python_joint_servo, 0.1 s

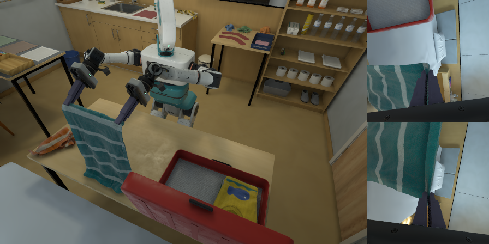R joints 106 25 -74 77 51 -70 -39, 727 -124 439, 91 8 -41, 41 -1 91, 4. L joints 117 28 -91 76 63 -59 -36, 731 133 437, 91 -10 -41, 41 -1 91, 4. Torso joints 263. Base. Camera 1154 561 968, -68 -27 -69, -39 92 3
right.servo_j([1.856, 0.444, -1.295, 1.343, 0.893, -1.218, -0.680])
right.gripper.move(0.004)
left.servo_j([2.034, 0.492, -1.591, 1.334, 1.093, -1.037, -0.633])
left.gripper.move(0.004)
torso.move(0.263)
base.move(0.000, 0.000, 0.000)

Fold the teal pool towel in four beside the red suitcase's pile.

right.servo_j([1.874, 0.480, -1.288, 1.444, 0.951, -1.324, -0.640])
right.gripper.move(0.002)
left.servo_j([2.075, 0.537, -1.598, 1.443, 1.155, -1.127, -0.595])
left.gripper.move(0.000)
